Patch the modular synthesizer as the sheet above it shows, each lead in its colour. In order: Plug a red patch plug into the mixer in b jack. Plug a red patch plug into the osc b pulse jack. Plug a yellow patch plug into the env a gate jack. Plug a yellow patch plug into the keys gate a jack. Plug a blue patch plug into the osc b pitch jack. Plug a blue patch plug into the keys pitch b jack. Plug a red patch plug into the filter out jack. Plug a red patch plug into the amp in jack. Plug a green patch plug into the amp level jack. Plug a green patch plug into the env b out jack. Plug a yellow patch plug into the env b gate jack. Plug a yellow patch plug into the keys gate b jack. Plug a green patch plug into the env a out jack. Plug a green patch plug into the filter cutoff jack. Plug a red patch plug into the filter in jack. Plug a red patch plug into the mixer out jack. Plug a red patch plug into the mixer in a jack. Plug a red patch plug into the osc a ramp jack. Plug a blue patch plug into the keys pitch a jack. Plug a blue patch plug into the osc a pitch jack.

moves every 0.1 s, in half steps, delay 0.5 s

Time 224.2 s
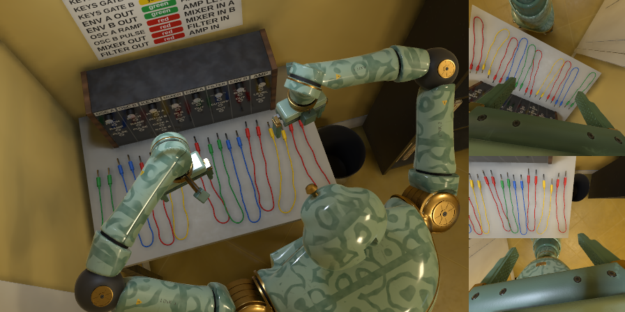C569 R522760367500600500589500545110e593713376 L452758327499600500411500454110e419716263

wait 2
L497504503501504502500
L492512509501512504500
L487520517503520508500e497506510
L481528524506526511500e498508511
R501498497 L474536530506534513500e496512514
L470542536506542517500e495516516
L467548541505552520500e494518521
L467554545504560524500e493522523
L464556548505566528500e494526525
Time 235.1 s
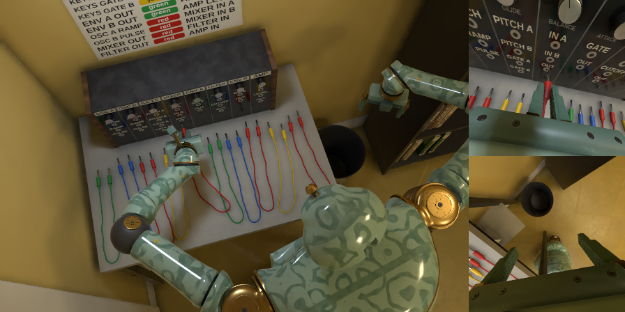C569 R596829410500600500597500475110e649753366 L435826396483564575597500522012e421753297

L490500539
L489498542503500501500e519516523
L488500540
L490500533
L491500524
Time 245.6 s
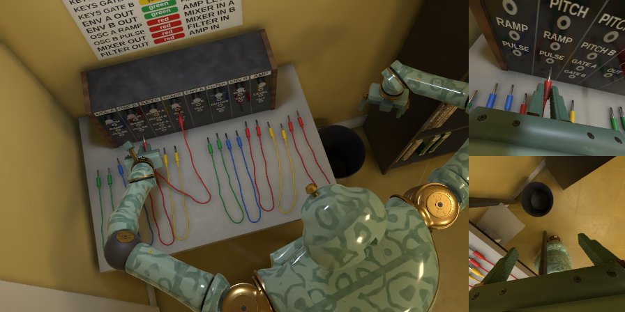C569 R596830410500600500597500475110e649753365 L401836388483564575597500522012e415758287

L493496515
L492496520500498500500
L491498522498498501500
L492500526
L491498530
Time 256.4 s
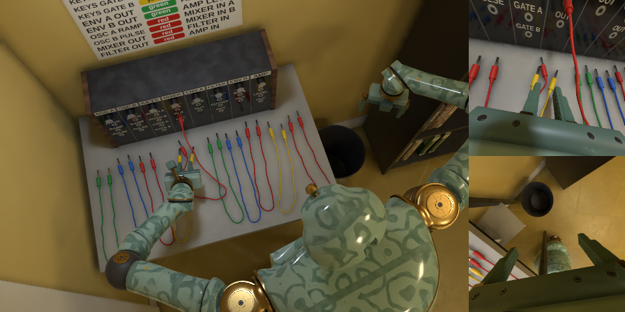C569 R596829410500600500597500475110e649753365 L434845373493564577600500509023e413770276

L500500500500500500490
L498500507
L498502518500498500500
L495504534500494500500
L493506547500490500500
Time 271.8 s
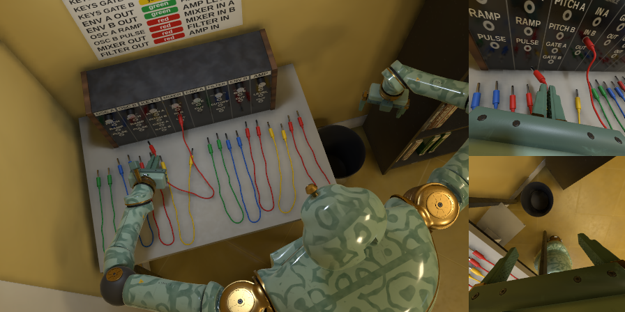C569 R596829410500600500597500475110e649753365 L410836377509547588600499491003e411774265

L478508499530510494500
L485506499521508495500
L491504499514506497500
hold
hold
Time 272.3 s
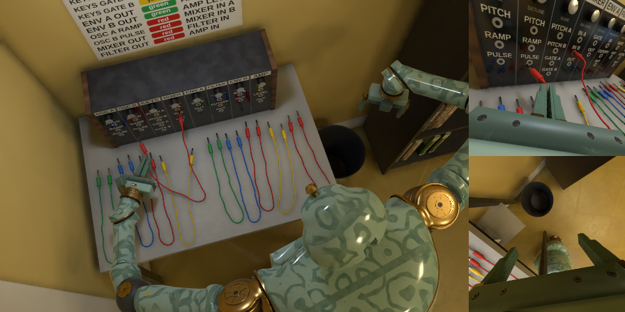C569 R596829410500600500597500475110e649753365 L404836376523519596597499477003e418790265

hold
L500498500
L500498500502500499500
hold
hold
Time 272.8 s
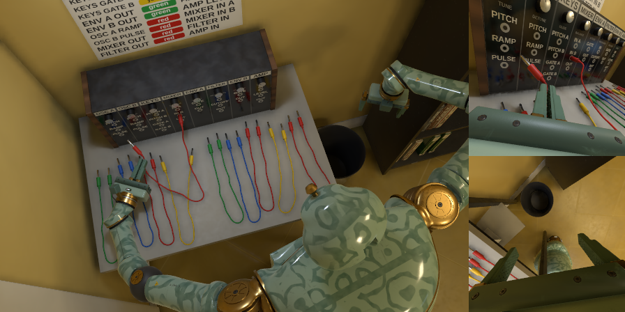C569 R596829410500600500597500475110e649753365 L401837376528507596596500472003e422795271

hold
hold
L502500499496502501504
L502500499491504503500
L504500501484506508500
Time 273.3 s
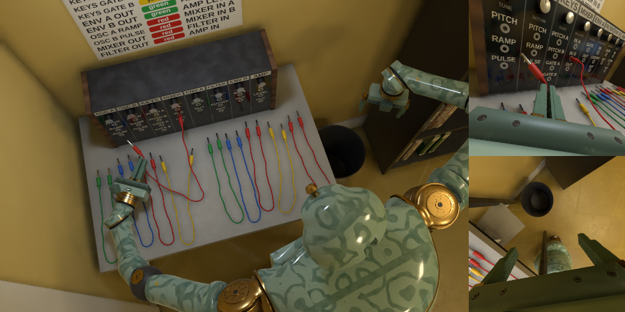C569 R596830410500600500597500475110e649753365 L401837376528506596596500472003e422795272

L507502502478508510500
L507502502474510511500
L507504502472510512500
L507504502470510512500
L506504500468512513500
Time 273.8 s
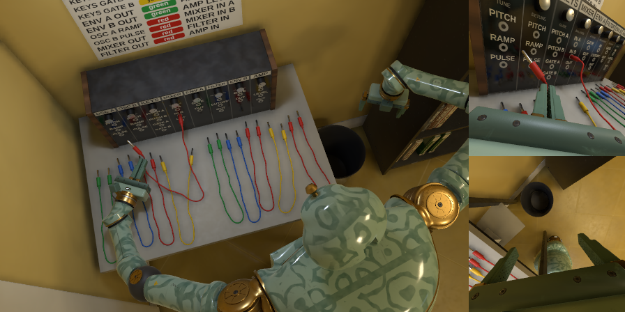C569 R596830410500600500597500475110e649753366 L402837376530513595595501470003e420793271

L506502500468512513500
L508502499468512513500
L508504499470512512500
L506504498470510512500
L504502499472510512500
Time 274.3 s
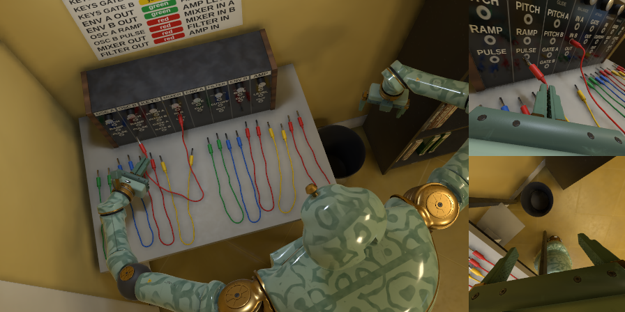C569 R596830410500600500597500475110e649753366 L403838377535539585592503461003e416782273

L503500497474510511500
L504500499479508507500
L502500499487504505500
hold
hold
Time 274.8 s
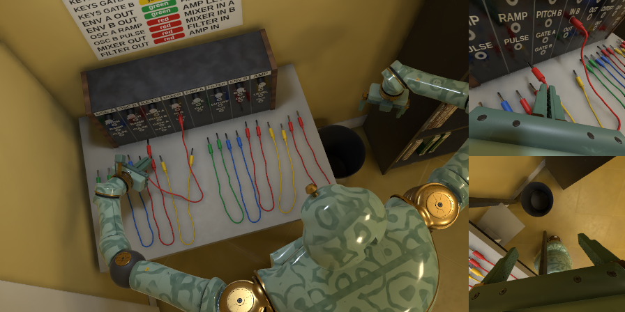C569 R596830410500600500597500475110e649753366 L404838376536564568588501452003e415772280

hold
hold
hold
L502498499
hold
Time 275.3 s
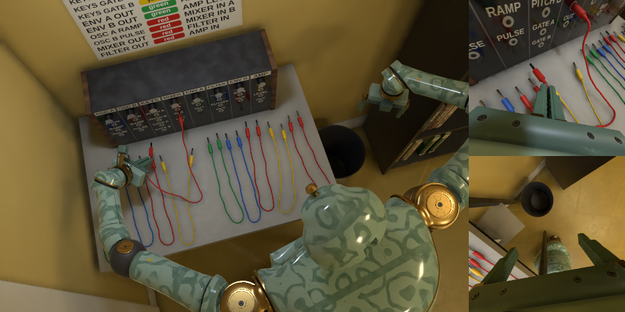C569 R596829410500600500597500475110e649753366 L405839376536572560586500449003e416769284

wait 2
L500498500502500499500
L498498501506498498500
L496496499513498494500
L496494499518496490500
L494492500521496488500
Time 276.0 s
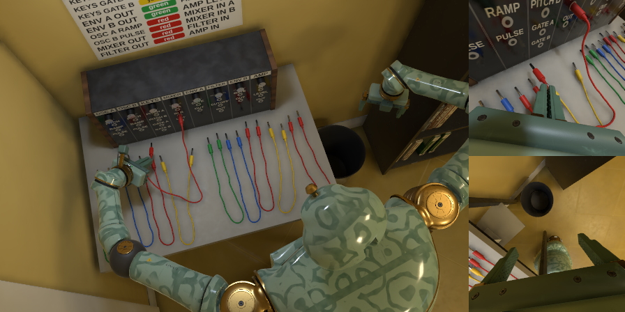C569 R596830410500600500597500475110e649753365 L405838376536572560586500449003e415769284

L494492502523496488500
L492492501523494488500
L492492501523494488500
L491492499522494490500
L494492500520496491500
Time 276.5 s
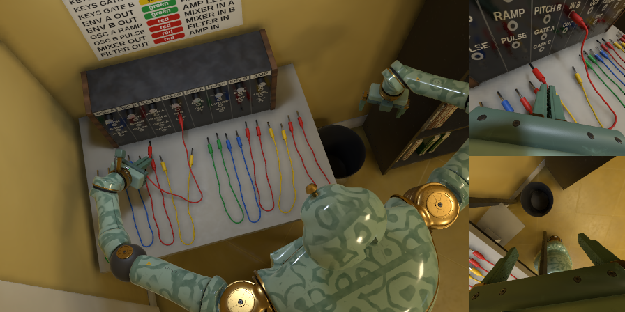C569 R596829410500600500597500475110e649753365 L404838377539562568587500451003e415773281

L494494500514496493500
L498496501511498494500
hold
hold
hold
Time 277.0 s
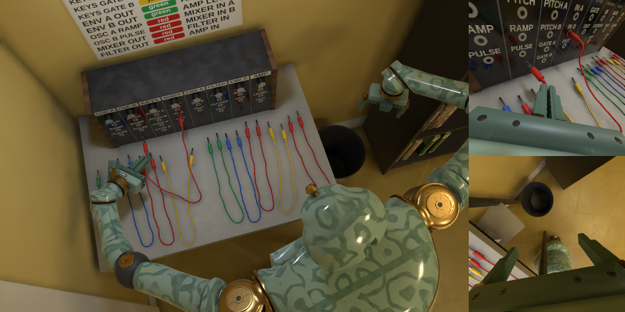C569 R596829410500600500597500475110e649753365 L402836377541544580589500455003e416780278

L503500501
L504500505
L503502509
L505502513
L503504516
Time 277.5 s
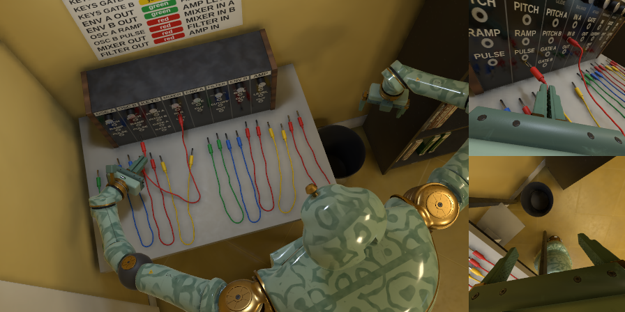C569 R596830410500600500597500475110e649753365 L402836377541539583590500456003e417782278

L501502516
L498502518
L495500516
L494502515
L494500513
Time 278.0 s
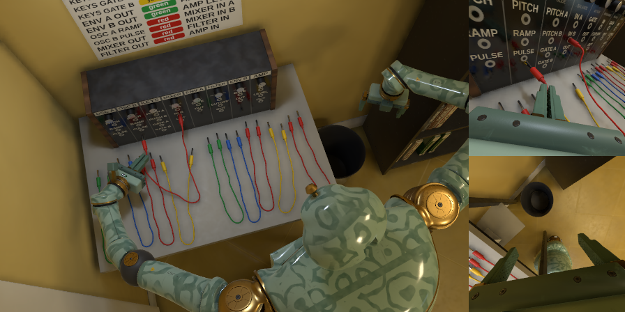C569 R596830410500600500597500475110e649753365 L403837380541539582589500455003e419783281

hold
L498498505
hold
hold
hold
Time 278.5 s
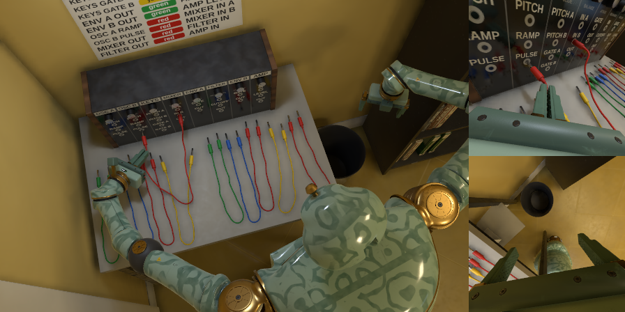C569 R596830410500600500597500475110e649753366 L402837384541539582589500455003e424785290

hold
hold
L498498501
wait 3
L500500500500498500500
L501500502500496500500
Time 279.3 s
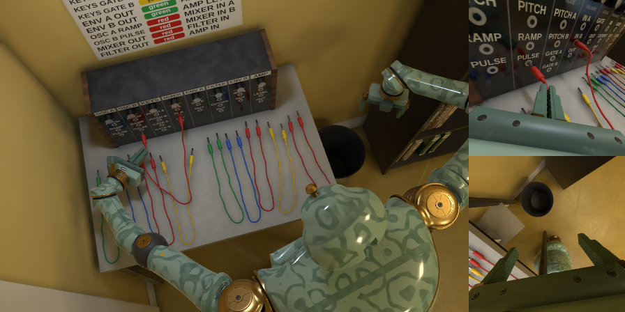C569 R596830410500600500597500475110e649753365 L401837385541539582589500455003e425785292

L499498504498492501500
L498498507496490501500
L499496509496488501500
L499496511496486501500
L499496511496486501500
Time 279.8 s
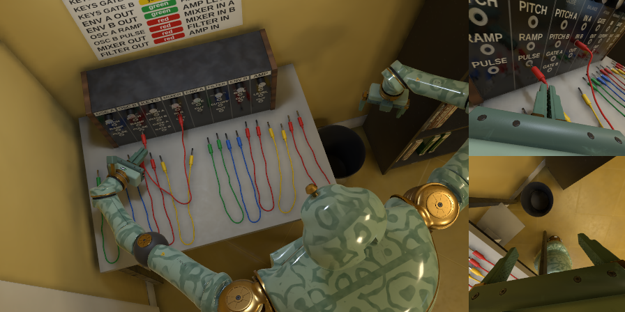C569 R596830410500600500597500475110e649753365 L401837385540539583590500456003e424785291

L499496511498488501500
L501496510501490502500
L501496510501492502500
hold
hold
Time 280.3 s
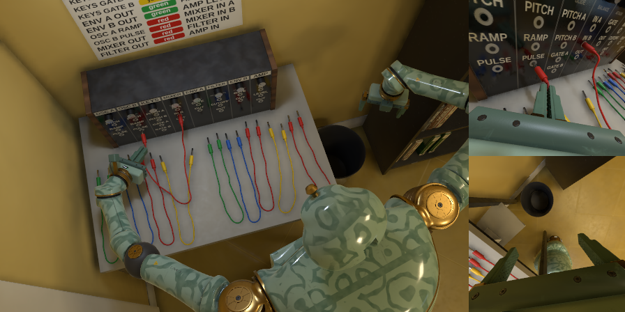C569 R596829410500600500597500475110e649753366 L401837386531543585594499466003e420782284

L503498508502500499500
hold
hold
L504496505502500499525
L505496502502500499527
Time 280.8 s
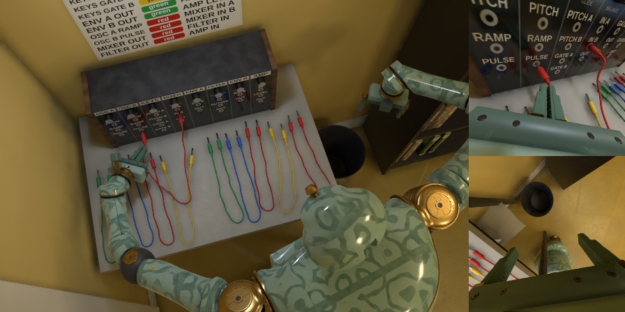C569 R596829410500600500597500475110e649753365 L400837387526544586596500471003e418782282

L503498501498496501500
L500496500496492501500
L499492504494488502500
L498492507492484501500
L499490511488480502500
L500490513485476501500
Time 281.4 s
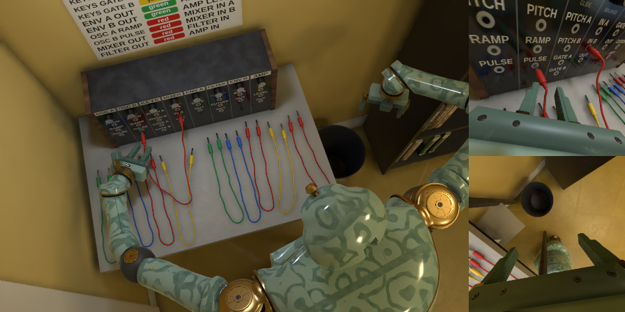C569 R596830410500600500597500475110e649753365 L401837388525544586596500472030e418781281

L500490513487474500500
L499492511487474500500
L499496511487474500500
L498500511487474500500
L498506511489476498500
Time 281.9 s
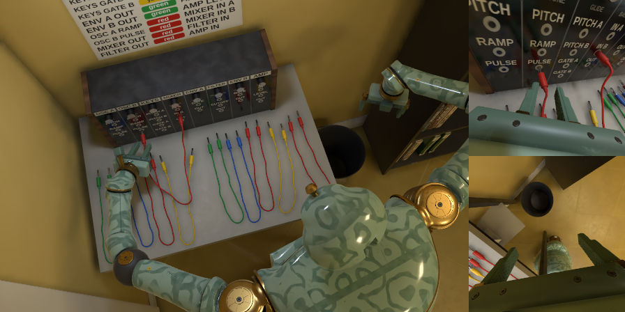C569 R596830410500600500597500475110e649753366 L401834390511552585599499487030e415774281

L497508510489476498500
L496510508491480499500
L496508508492484501500
L498508505494490500500
L498504507498494501500
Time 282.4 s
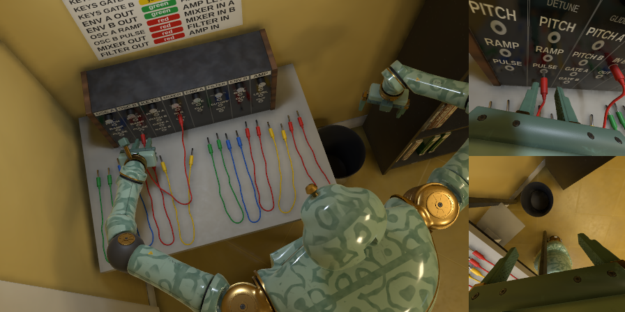C569 R596830410500600500597500475110e649753366 L400833393492560580599499510030e417760290

hold
hold
hold
hold
hold
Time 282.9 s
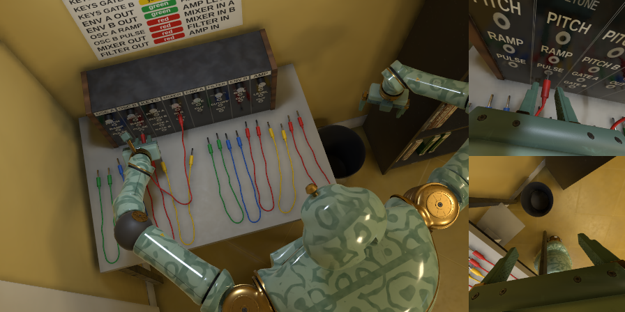C569 R596830410500600500597500475110e649753365 L399835395483564575597500522030e422755299

L499498498500500500490
L499498496500500500470
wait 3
L500498500
L498498507
L496498514
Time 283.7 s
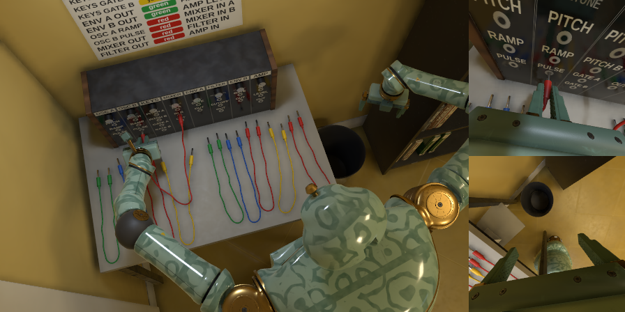C569 R596830410500600500597500475110e649753365 L398835395482564575597500523012e422755299

L493498528
L490498537
L491498535
L487500536
L491500524
hold
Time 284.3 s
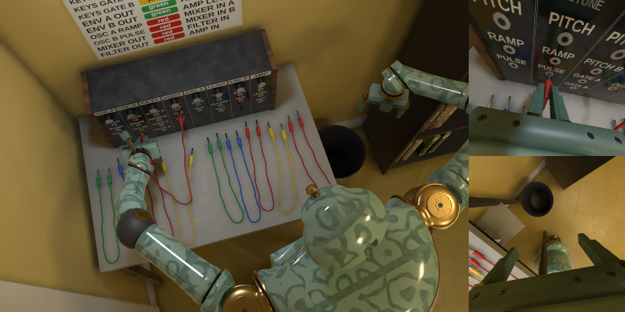C569 R596829410500600500597500475110e649753365 L398835397483564575597500523012e423756301

hold
L494500515
L498500505
L502498493
L503498490
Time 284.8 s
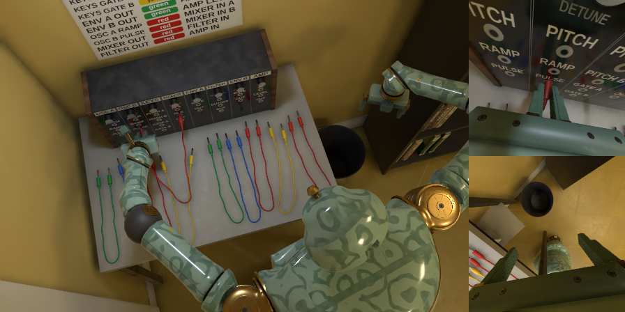C569 R596829410500600500597500475110e649753365 L397835400483565574597499522012e426758304

hold
hold
hold
L504498492500500500511
hold
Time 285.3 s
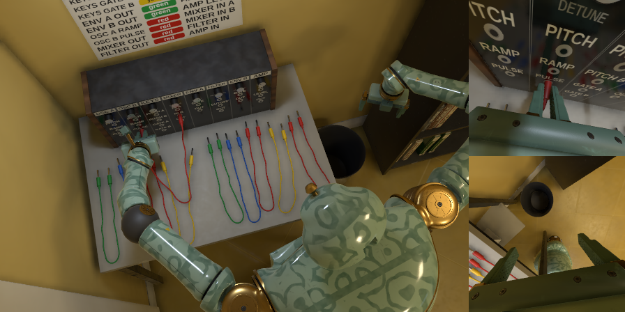C569 R596830411500600500597500475110e649753365 L397835400482564575597500523012e424757302

hold
L499498498
L500500500
L502494495
L504482486
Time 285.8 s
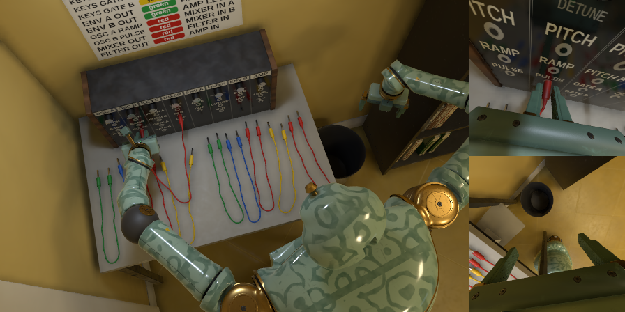C569 R596830410500600500597500475110e649753366 L398835399482563575597500523023e424757302

L509468470
L516462454499502498500e472452455
L527464438500506500500e465452436
L541472427500510500500e463462424
L558488423502514499500e463484417
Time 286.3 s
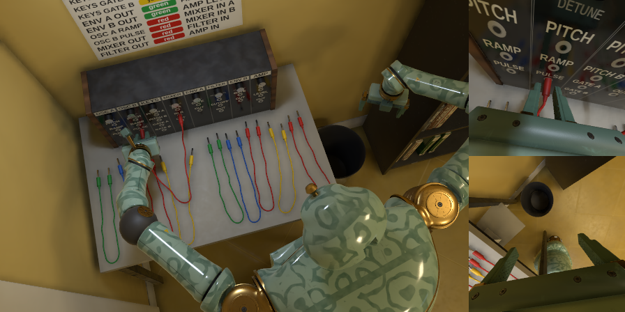C569 R596830410500600500597500475110e649753365 L398834398482564575597500523023e423754301

L573502422502518499500e465508415
L581514422500522500500e468526414
L582518425500524500500e474536418
L581522428500524500500e480544424
L579524433500524500500e487548432
